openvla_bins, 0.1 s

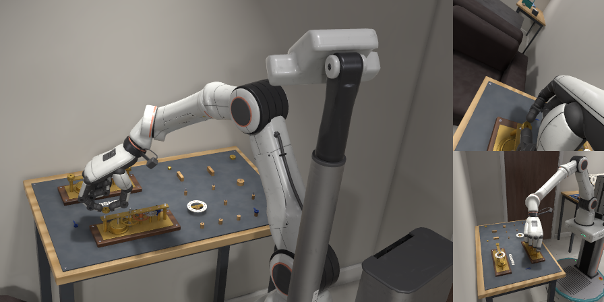R -334 163 1664, -8 87 49, -98 1 -19, 5, tips 25 46 155, 26 82 157, 9 63 90, -15 60 80, -31 60 72. Base. Camera 1067, 8 -87 -49

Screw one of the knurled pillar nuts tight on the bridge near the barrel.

128 129 128 128 128 127 0 128 128 128 128 128 128 128 128 128 128 128 128 128 128 128 128 128 128
